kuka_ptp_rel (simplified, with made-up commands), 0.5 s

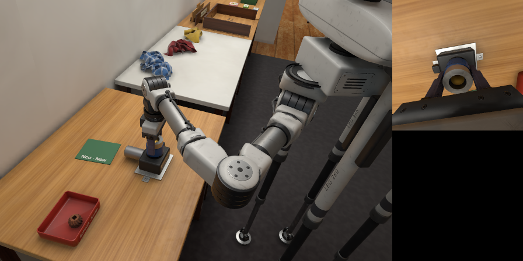R joints -52 86 85 120 -89 -96 132, 657 -56 96, 0 0 -100, 33 94 0, 57. Torso joints 624. Base. Camera 661 617 718, -16 -76 -63, -99 12 10

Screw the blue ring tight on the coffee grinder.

PTP_REL {A1 0.02, A2 0.84, A3 -0.06, A4 -0.13, A5 -1.10, A6 0.19, A7 32.57}
GRIP(68.9)
SET_torso({t1 -3.6})
